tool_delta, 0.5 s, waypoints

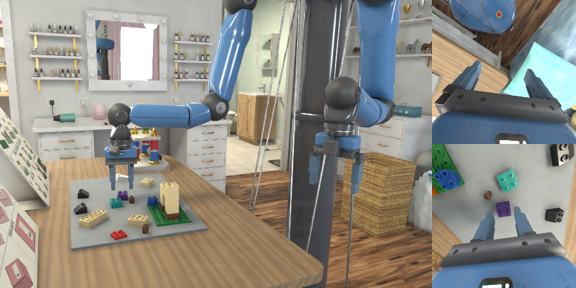R -289 368 1089, 0 100 0, -97 1 -24, 43. L 298 268 847, 0 100 0, 77 0 -64, 94. Base. Camera 424, 1 20 98, 100 -3 0

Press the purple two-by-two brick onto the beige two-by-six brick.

R500500527499500500460 L500500500 B500500500
